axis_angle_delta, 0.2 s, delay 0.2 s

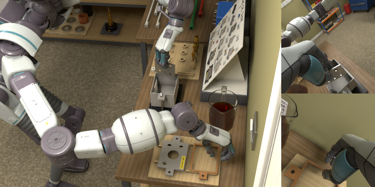R 927 -375 907, 5 0 -100, 100 0 5, 22, tips 22 37 153, 29 79 155, 6 79 155. L 668 -22 1043, -2 -2 -100, 27 96 -3, 0, tips 21 -49 152, 34 -66 154, 8 -67 154. Base. Camera 934 -1412 2238, -19 69 -70, 98 20 -7

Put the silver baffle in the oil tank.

right position: 0.0 0.1 0.1; rotation: -0.27 -0.96 -0.03 0.1; gripper: 2.2; thumb: 0.0 0.0 0.0; index: 0.0 0.0 0.0; middle: 0.0 0.0 0.0
left position: 0.0 0.1 -2.5; rotation: -0.07 0.05 1.00 2.6; gripper: 0.0; thumb: 0.2 -1.9 -0.7; index: -0.2 1.0 -0.4; middle: -0.1 0.9 -0.4
base: 0.0 0.0 0.0
